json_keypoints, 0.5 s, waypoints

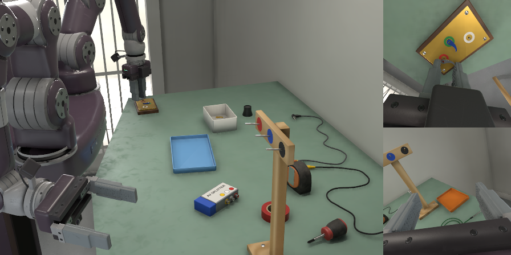R 233 -440 189, 94 -34 -7, -35 -92 -20, 94. L 201 514 36, 0 -1 -100, -68 -74 1, 23. Base. Camera 343 -1099 644, 2 91 -42, 100 -4 -4
{"right": {"points": [120.3, -398.8, 197.6, 252.7, -388.0, 200.3, 212.6, -492.4, 178.0]}, "left": {"points": [201.7, 515.0, 156.4, 186.6, 498.1, 36.5, 215.9, 529.9, 36.2]}, "base": [0.0, 0.0, 0.000]}

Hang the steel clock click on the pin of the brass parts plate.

{"right": {"points": [120.3, -398.8, 197.7, 252.6, -388.0, 200.4, 212.5, -492.3, 178.0]}, "left": {"points": [202.2, 514.0, 153.5, 195.0, 505.7, 33.6, 208.5, 520.5, 33.4]}, "base": [0.1, -0.2, 0.000]}
